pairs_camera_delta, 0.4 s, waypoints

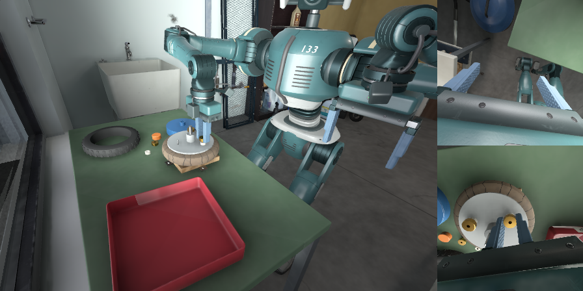R -48 -28 670, -3 85 52, 65 41 -64, 22. L 277 5 429, -1 86 52, -64 -41 65, 110. Base. Camera 412, 3 -86 -52

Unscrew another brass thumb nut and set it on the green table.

R: position x=+0 y=+0 z=+0 rotation rx=+1.5 ry=-44.0 rz=-26.5 grip=-6 | L: position x=+0 y=+0 z=+0 | base forward=+0 left=+0 turn_left=+0.0
